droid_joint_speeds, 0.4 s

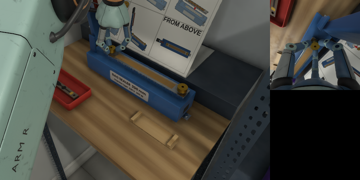R joints -6 41 58 3 69 25, 623 84 101, 2 7 -100, 94 -35 0, 23, tips 0 -20 146, 18 9 147, -16 10 146. Torso joints 239. Base. Camera 48 -141 517, 70 17 -70, 28 -96 4

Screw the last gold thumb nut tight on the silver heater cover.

[0.00, 0.00, -0.01, 0.00, 0.00, 0.00, 0.78, 0.000, -0.012, 0.002, 0.012, 0.007, 0.003, -0.015, 0.009, 0.002, 0.000, 0.000, 0.000, 0.000]
